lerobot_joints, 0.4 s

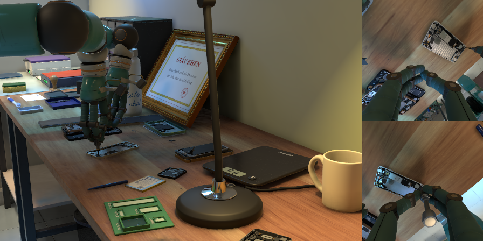R joints 108 56 -80 102 90 -82 -155, 506 -115 63, 1 0 -100, -71 -70 0, 4, tips 0 -11 145, 12 8 146, -12 12 146. L joints 108 27 -70 47 -81 95 -95, 581 20 57, -28 -12 -95, -70 -65 29, 0, tips 0 4 145, 12 -4 146, -12 -5 146. Torso joints 381. Base. Camera 172 -1256 391, 43 87 -25, 90 -45 -2
{"right_j1.pos": 107.9, "right_j2.pos": 56.2, "right_j3.pos": -79.8, "right_j4.pos": 102.3, "right_j5.pos": 90.2, "right_j6.pos": -81.8, "right_j7.pos": -154.7, "right_grip.pos": 3, "right_thumb_x.pos": 0.0, "right_thumb_y.pos": -10.8, "right_thumb_z.pos": 144.9, "right_index_x.pos": 11.5, "right_index_y.pos": 8.3, "right_index_z.pos": 146.0, "right_middle_x.pos": -11.5, "right_middle_y.pos": 11.9, "right_middle_z.pos": 145.6, "left_j1.pos": 108.0, "left_j2.pos": 27.0, "left_j3.pos": -70.0, "left_j4.pos": 46.9, "left_j5.pos": -80.6, "left_j6.pos": 95.0, "left_j7.pos": -94.6, "left_grip.pos": 0, "left_thumb_x.pos": 0.0, "left_thumb_y.pos": 4.3, "left_thumb_z.pos": 144.6, "left_index_x.pos": 11.5, "left_index_y.pos": -3.9, "left_index_z.pos": 146.2, "left_middle_x.pos": -11.5, "left_middle_y.pos": -5.1, "left_middle_z.pos": 145.9, "t1.pos": 381.0, "forward.pos": 0.0, "left.pos": 0.0, "turn_left.pos": 0.0}

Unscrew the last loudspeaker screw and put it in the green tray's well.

{"right_j1.pos": 107.5, "right_j2.pos": 56.0, "right_j3.pos": -80.0, "right_j4.pos": 102.1, "right_j5.pos": 89.8, "right_j6.pos": -81.5, "right_j7.pos": -154.8, "right_grip.pos": 0, "right_thumb_x.pos": 0.0, "right_thumb_y.pos": 5.2, "right_thumb_z.pos": 137.4, "right_index_x.pos": 11.5, "right_index_y.pos": 1.3, "right_index_z.pos": 143.0, "right_middle_x.pos": -11.5, "right_middle_y.pos": -5.4, "right_middle_z.pos": 137.9, "left_j1.pos": 108.0, "left_j2.pos": 26.9, "left_j3.pos": -70.0, "left_j4.pos": 46.7, "left_j5.pos": -80.6, "left_j6.pos": 95.0, "left_j7.pos": -94.7, "left_grip.pos": 0, "left_thumb_x.pos": 0.0, "left_thumb_y.pos": 2.7, "left_thumb_z.pos": 144.0, "left_index_x.pos": 11.5, "left_index_y.pos": -2.6, "left_index_z.pos": 145.5, "left_middle_x.pos": -11.5, "left_middle_y.pos": -4.1, "left_middle_z.pos": 145.5, "t1.pos": 380.9, "forward.pos": 0.2, "left.pos": 0.0, "turn_left.pos": 0.0}
